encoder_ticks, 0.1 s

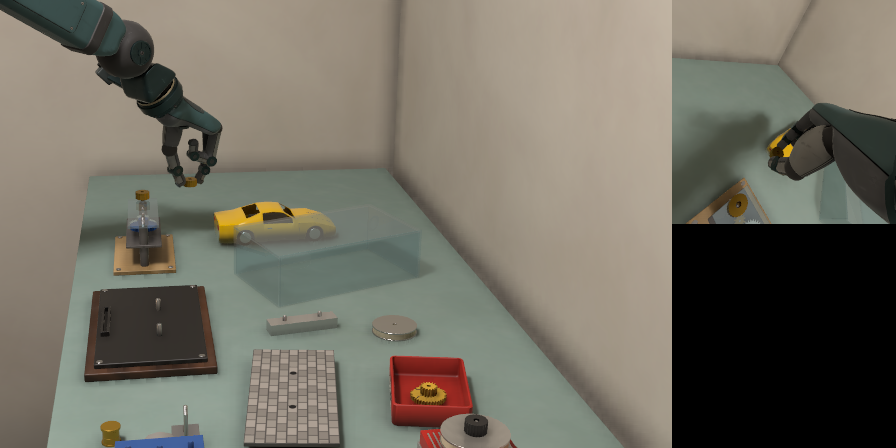R joints 42 22 99 21 15, 530 -388 97, 13 9 -99, 60 -80 0, 7, tips 16 31 124, 16 61 125, 7 45 63. Torso joints 488. Base. Camera -869 -650 512, 95 3 -32, 4 -100 3
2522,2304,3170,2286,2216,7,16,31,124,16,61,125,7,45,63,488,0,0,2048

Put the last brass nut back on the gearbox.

2551,2214,3277,2273,2213,0,16,38,122,16,54,123,7,45,62,488,0,0,2048
